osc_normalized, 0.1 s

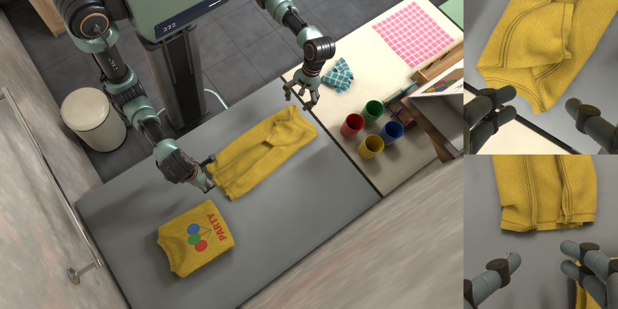R 407 -178 112, 0 27 -96, 100 0 0, 40, tips 0 -29 146, 12 28 147, -12 28 147. L 360 244 112, 12 -21 -97, -87 -50 0, 50, tips 0 34 145, 12 -33 146, -12 -33 146. Base. Camera 704 -281 1197, -27 19 -94, 56 83 1

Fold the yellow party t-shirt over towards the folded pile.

[-0.011, 0.009, 0.006, 0.028, 0.000, -0.055, 0.08, 0.000, -0.012, 0.000, 0.000, 0.013, 0.000, 0.000, 0.013, 0.000, 0.013, 0.008, -0.014, 0.014, 0.014, 0.097, 0.36, 0.000, 0.000, 0.000, 0.000, 0.000, 0.000, 0.000, 0.000, 0.000, 0.000, 0.000, 0.000]
